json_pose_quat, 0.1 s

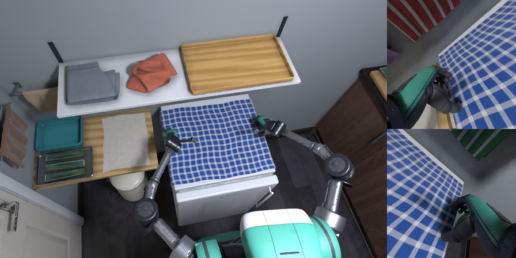R 670 -251 40, 1 0 -100, 100 0 1, 65, tips 15 7 125, 21 87 126, 4 87 125, -12 88 122, -28 89 109. L 677 230 41, 0 0 -100, -100 1 0, 65, tips 15 -7 125, 21 -86 126, 4 -87 125, -12 -88 122, -28 -89 109. Base. Camera 57 301 1360, 45 -13 -88, -20 -98 4
{"right": {"position": [0.670, -0.251, 0.040], "rotation": [0.001, 0.707, 0.707, 0.002], "gripper": 0.065, "thumb": [0.015, 0.007, 0.125], "index": [0.021, 0.087, 0.126], "middle": [0.004, 0.087, 0.125], "ring": [-0.012, 0.088, 0.122], "little": [-0.028, 0.089, 0.109]}, "left": {"position": [0.677, 0.230, 0.041], "rotation": [0.001, -0.704, 0.710, -0.002], "gripper": 0.065, "thumb": [0.015, -0.007, 0.125], "index": [0.021, -0.086, 0.126], "middle": [0.004, -0.087, 0.125], "ring": [-0.012, -0.088, 0.122], "little": [-0.028, -0.089, 0.109]}, "base": [0.000, 0.000, 0.000]}

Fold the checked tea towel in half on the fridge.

{"right": {"position": [0.670, -0.250, 0.032], "thumb": [0.015, 0.006, 0.125], "ring": [-0.012, 0.087, 0.122], "little": [-0.027, 0.089, 0.110]}, "left": {"position": [0.679, 0.231, 0.032], "index": [0.021, -0.087, 0.126], "ring": [-0.012, -0.087, 0.122], "little": [-0.028, -0.090, 0.109]}}
